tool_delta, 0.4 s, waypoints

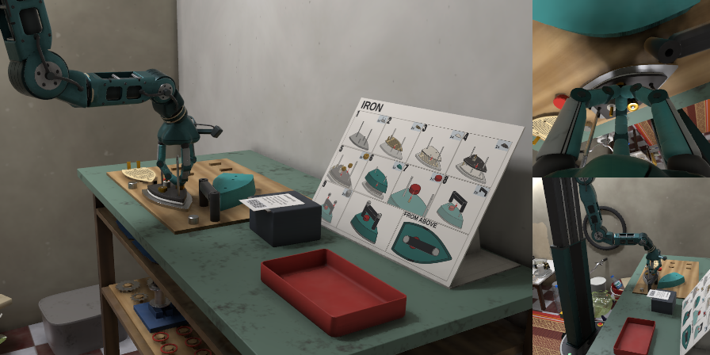R -205 382 1369, 0 100 0, -51 0 -86, 0, tips 0 -9 150, 6 4 149, -7 4 149. Base. Camera 440, 0 26 96, 100 -1 0

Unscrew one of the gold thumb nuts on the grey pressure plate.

R500500510500500468512t500493504i506503503m495503503 B500500500
